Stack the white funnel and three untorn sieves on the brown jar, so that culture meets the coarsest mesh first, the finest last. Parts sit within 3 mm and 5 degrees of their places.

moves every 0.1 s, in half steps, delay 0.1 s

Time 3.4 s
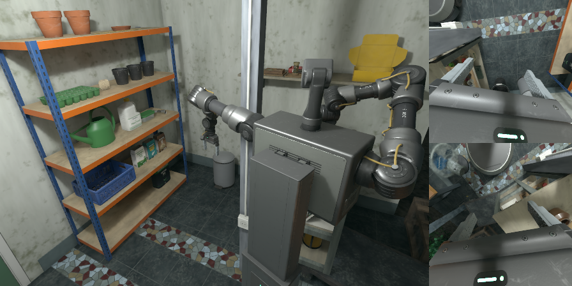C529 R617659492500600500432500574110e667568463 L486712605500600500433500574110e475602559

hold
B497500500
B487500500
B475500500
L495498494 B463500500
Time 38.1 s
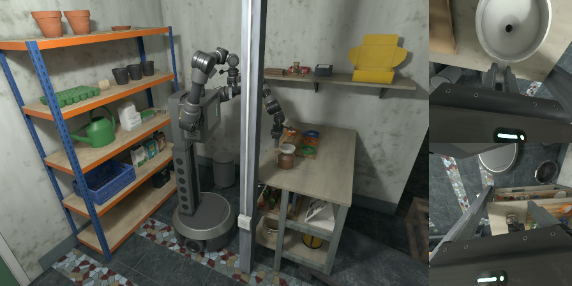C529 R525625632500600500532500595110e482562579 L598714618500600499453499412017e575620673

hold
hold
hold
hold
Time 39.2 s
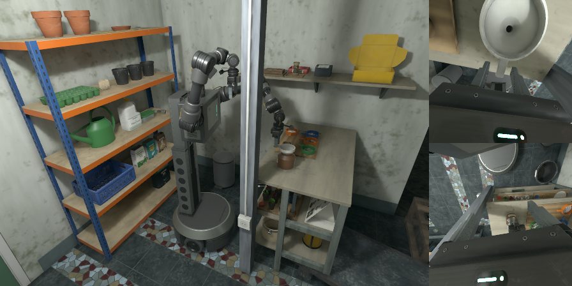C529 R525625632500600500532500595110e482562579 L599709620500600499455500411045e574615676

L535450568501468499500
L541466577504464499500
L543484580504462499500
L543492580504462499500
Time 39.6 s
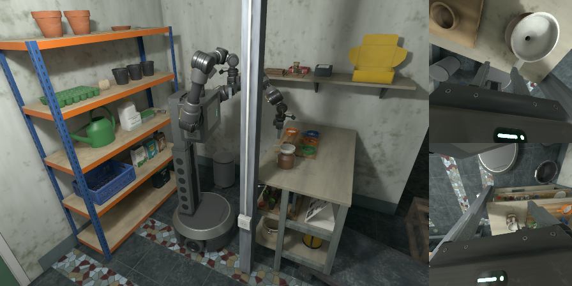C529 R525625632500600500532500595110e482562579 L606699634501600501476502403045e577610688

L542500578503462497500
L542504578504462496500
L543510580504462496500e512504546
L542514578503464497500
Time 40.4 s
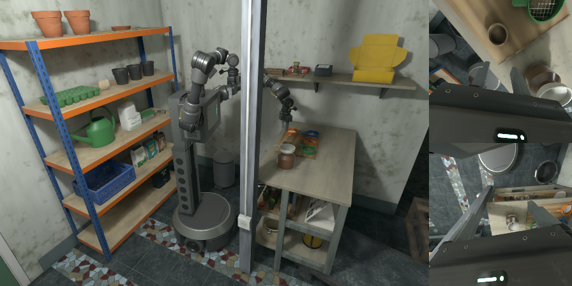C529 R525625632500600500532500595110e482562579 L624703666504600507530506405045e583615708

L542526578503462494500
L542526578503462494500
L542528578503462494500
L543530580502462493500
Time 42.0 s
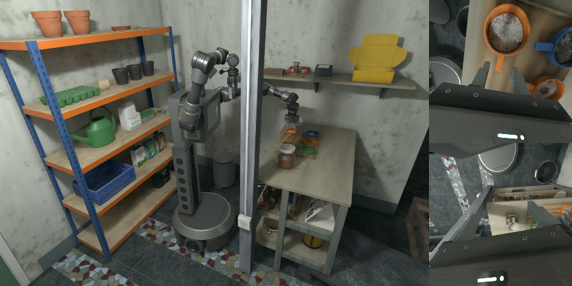C529 R525625632500600500532500595110e482562579 L651728716507599516591500458045e590639725

hold
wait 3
L500498497
hold
hold
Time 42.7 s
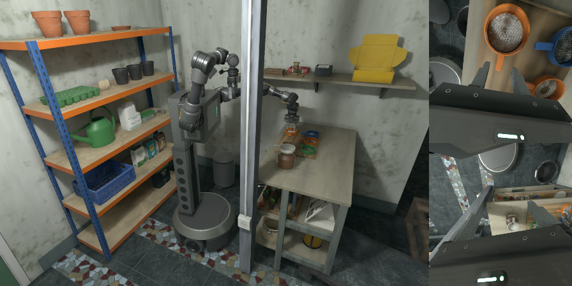C529 R525625632500600500532500595110e482562579 L651728715508599515590500457045e590639724

hold
L499522501
L499546501e504538499
L498558504e504550502
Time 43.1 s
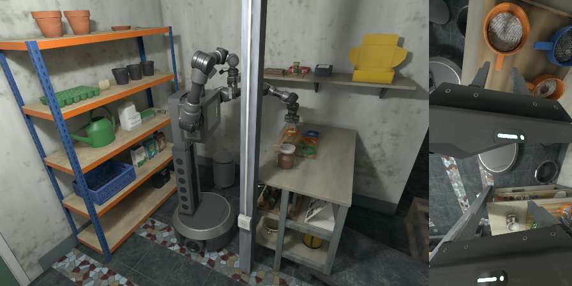C529 R524625632500600500532500595110e482562579 L650730715508599515590500457045e591643724

L500552503e501546499
L500540500e503532497
Re503500497 L500528500e502520493
L500516500
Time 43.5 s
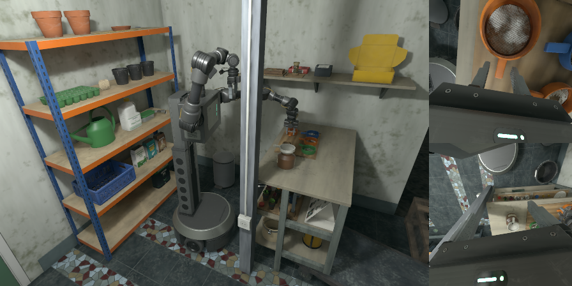C529 R525625632500600500533500595110e483562579 L650740716507599515590500457045e591650724

hold
hold
L500498500500500500460
L500498500500500500460
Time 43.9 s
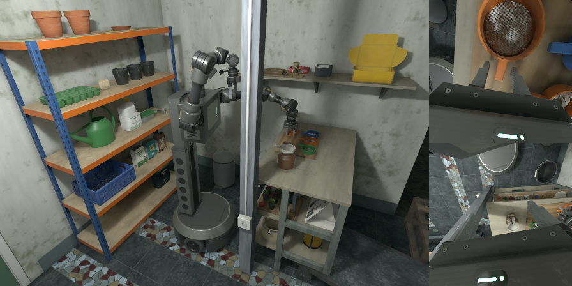C529 R525625632500600500533500595110e482562579 L650742716507599516590500457045e591650724

L499500499500500500460
L499500499500500500466
hold
hold
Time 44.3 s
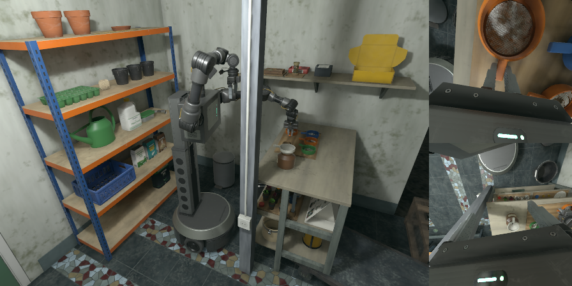C529 R525625632500600500532500595110e482562579 L650742716507599515590500457017e591650724

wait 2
L500490500
L500476500
L500456500
L499444501
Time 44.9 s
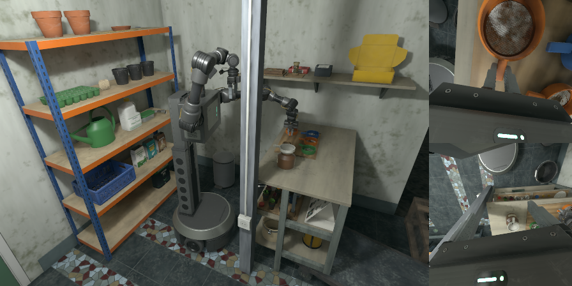C529 R525625632500600500532500595110e482562579 L651738716507599515590500457017e591647725

L499444501
L499452501501500501500
L500472500
hold
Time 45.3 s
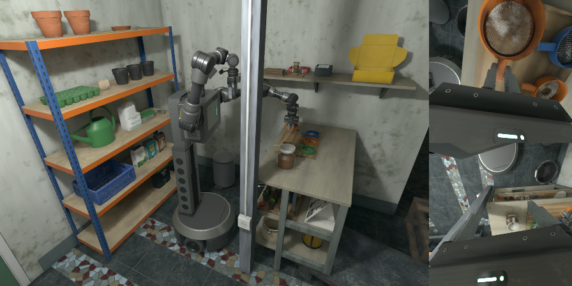C529 R524625632500600500532500595110e482562579 L650728716507599516590500457017e590641725

hold
hold
hold
L492482486501508499500
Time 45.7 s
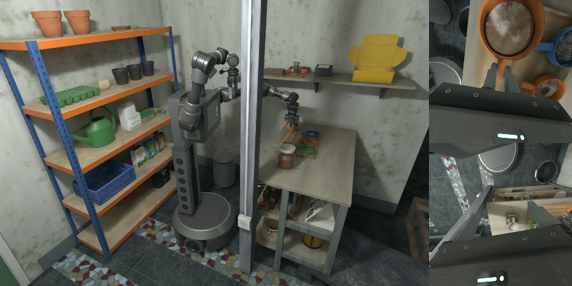C529 R525625632500600500532500595110e482562579 L650728716507598516590501457017e590641725

L484466468501516499500
L474456448500524500500
L465458435499530501500
L458460422499536501500
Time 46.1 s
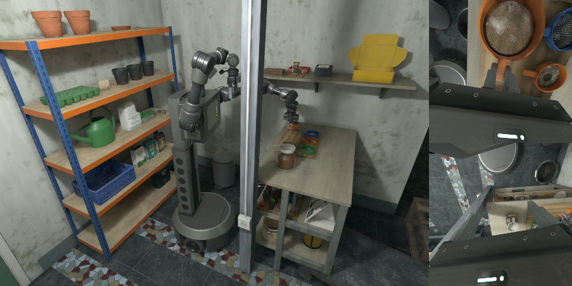C529 R525625632500600500532500595110e482562579 L646720706510598515583500444017e589634727

L455464419500538500500
L456466416500540500500e492462486
L456468416500540500500e492464480
L456470416499540501500e493466474
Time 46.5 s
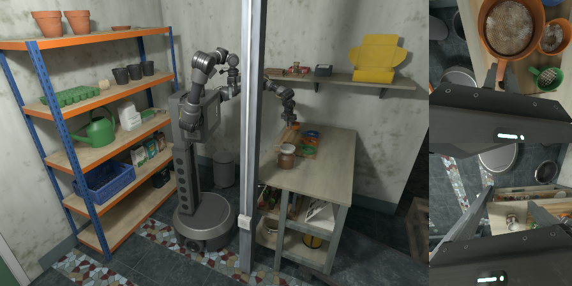C529 R525625632500600500533500595110e482562579 L637713690514598512564500423017e588627724

L456470416499540501500
L457472417499540501500
L457474417500540500500
L456476416500538500500
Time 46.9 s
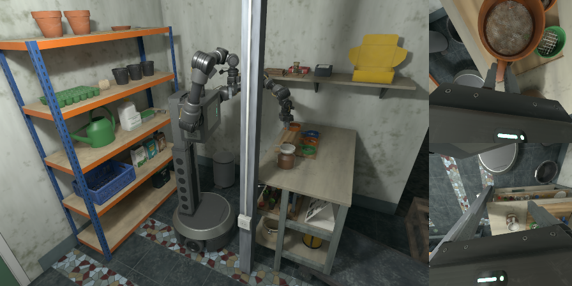C529 R525625632500600500532500595110e482562579 L628708673516598507539500408017e586621718

L456476416500538500500
L454478414499540501500
L457480417499540501500
L456482416499540501500
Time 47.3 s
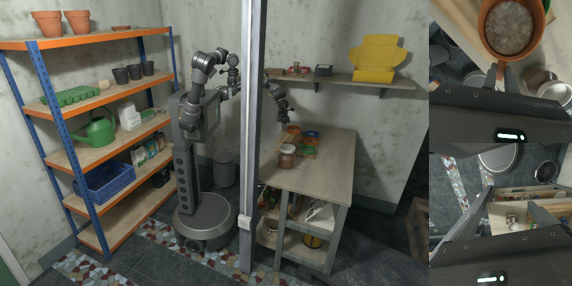C529 R525625632500600500532500595110e482562579 L619703655517599502512500401017e585618708

L456482416500540500500e485480448
L454484414499540499500e483480445
L454486417499538499500e483484445
L454490417499538501500
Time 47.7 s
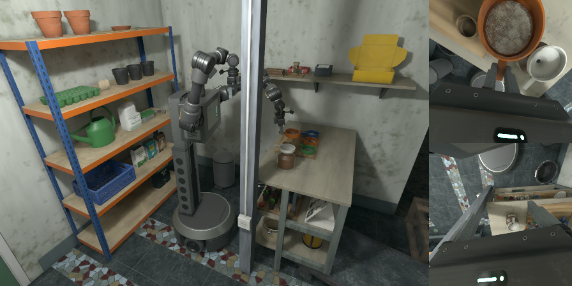C529 R525625632500600500532500595110e482563579 L609700638517598496484499401017e581614697

L457494420499538501500
L461500425499536501500
L463508433500532500500
L472518449500524500500
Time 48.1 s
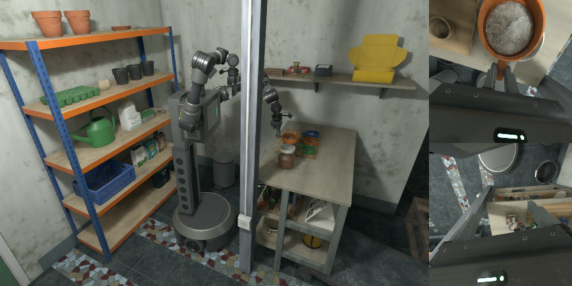C529 R525625632500600500532500595110e482562579 L601700622515599492459499409017e578614686

L480524467500516500500
L491516484
hold
hold
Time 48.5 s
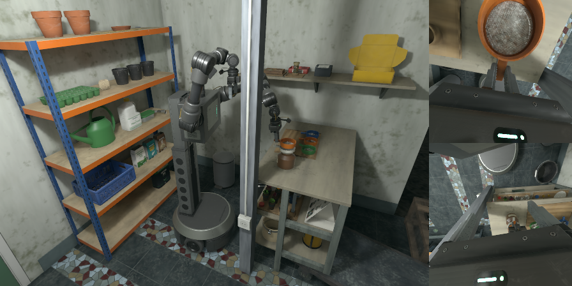C529 R525625632500600500532500595110e482562579 L598703618514599491453499412017e578616682

hold
L500500500
L500504500
L500508503499502499500
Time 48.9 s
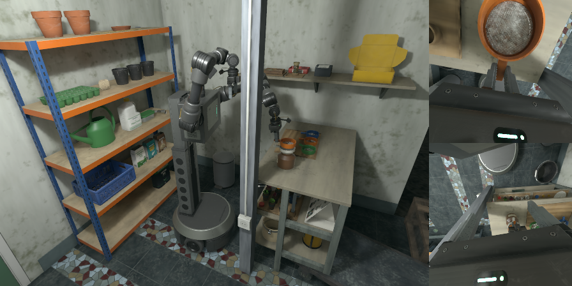C529 R525625632500600500532500595110e482562579 L598703618514599491453499412017e578617682

L498512504
L500514503
L500514500
L499512499
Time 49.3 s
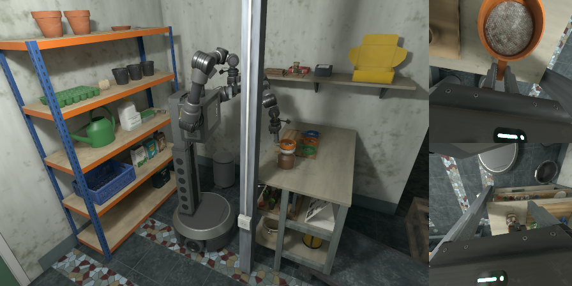C529 R525625632500600500532500595110e482562579 L598706618514599491452499412017e579618682

L499510499
L500510500
L500506500
hold
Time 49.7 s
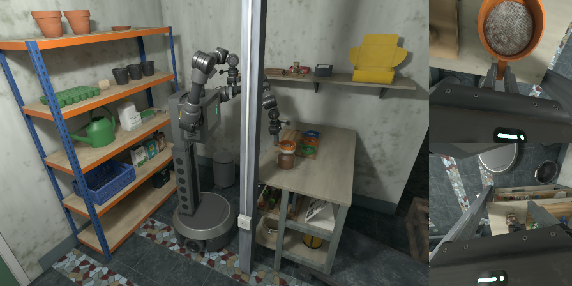C529 R525625632500600500532500595110e482562579 L598708618515598491452499412017e579619682

hold
hold
L500500500500500500529
hold
hold
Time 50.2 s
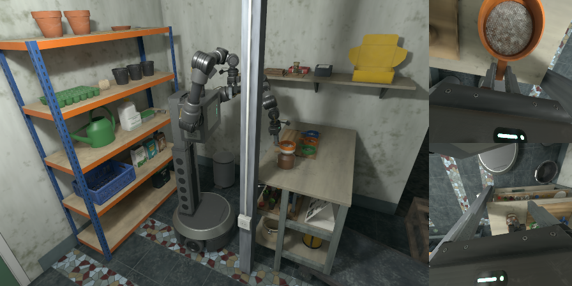C529 R525625632500600500532500595110e482562579 L598708618515598491452499412034e579619682

hold
hold
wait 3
L503478503
L511456509
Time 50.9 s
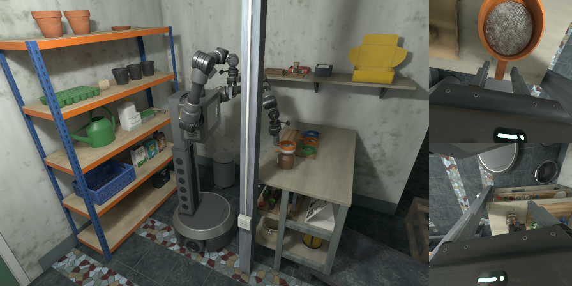C529 R525625632500600500532500595110e482562579 L598708618515598491452499412046e579619682

L533442521500498497500
L555442536500496497500
L574452551500494494500e500470541
L584470565497494494500e506480548
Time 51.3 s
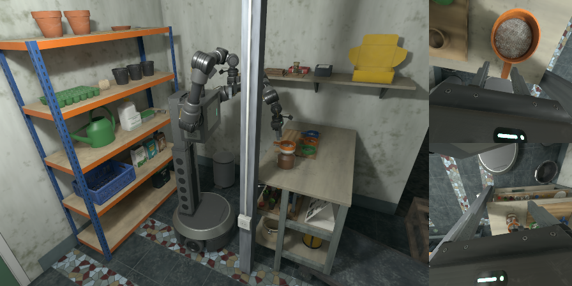C529 R524625632500600500532500595110e482562579 L606697623516598491454499411046e578612688

L586488570497496494500
L587498575499494493500
L585504574499494493500
L582510577499494493500
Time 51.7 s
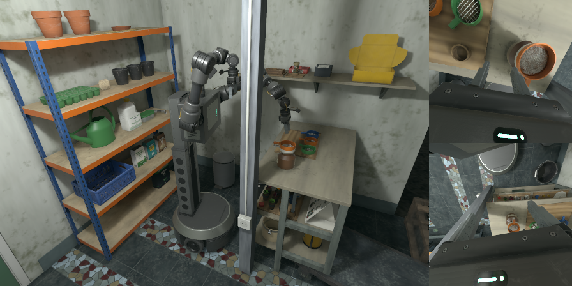C529 R525625632500600500532500595110e482563579 L624694638521597490457500410046e581613699

L579516580499494493500
L577520581499494493500
L574522584497494494500
L571524584497494494500
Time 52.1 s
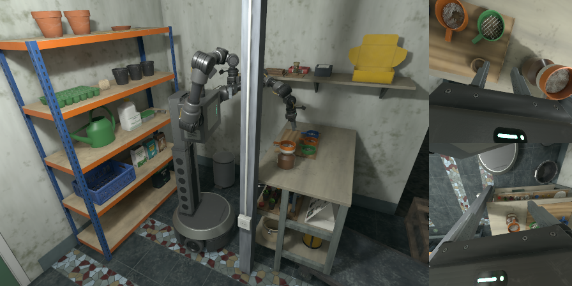C529 R525625632500600500532500595110e482562579 L640698654526596490461501408046e584617709

L569526584497494494500e515536552
L567528585499496493500
L564532588499496493500
L563532586498494491500e511542547
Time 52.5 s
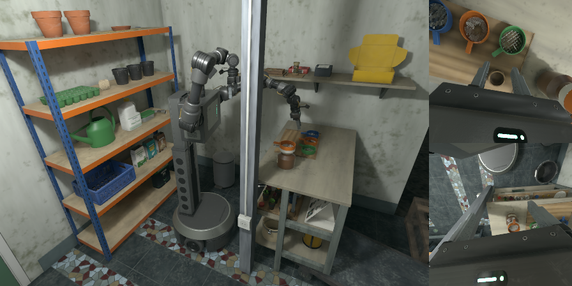C529 R525625632500600500532500595110e482562579 L654703672530595490464501407046e587624719

L558534587496494493500e509546549
L557536592497494494500
L553536590497494494500
L551538589499494493500e506548530
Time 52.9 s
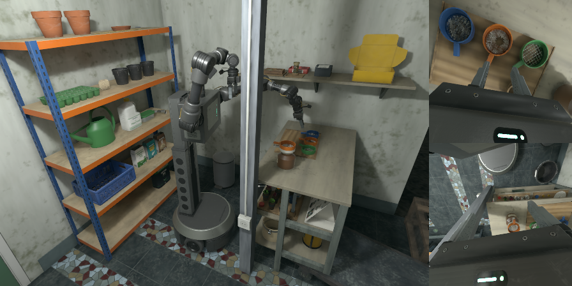C529 R525625632500600500532500595110e482562579 L667711690534593489468501405046e589633727

L547542590499496493500
L544544590497496494500
L540544585497496494500
L532542574497496494500
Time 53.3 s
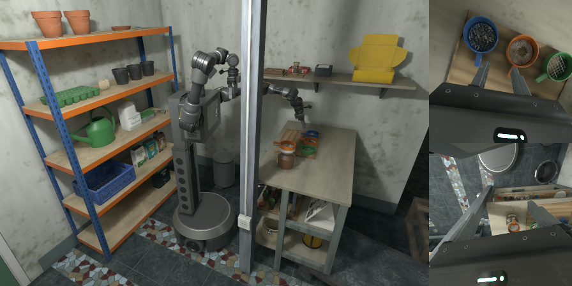C529 R525625632500600500532500595110e482562579 L676719709538592489471500404046e590643731

L520538555499496496500
L513532535
L506518516
hold
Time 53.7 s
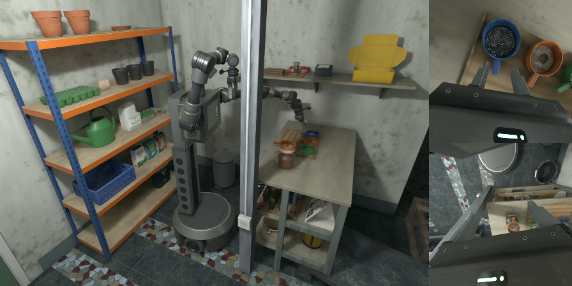C529 R525625632500600500532500595110e482562579 L680727719540591489473500404046e590650731

hold
hold
L500500500
L500512500
L500534500
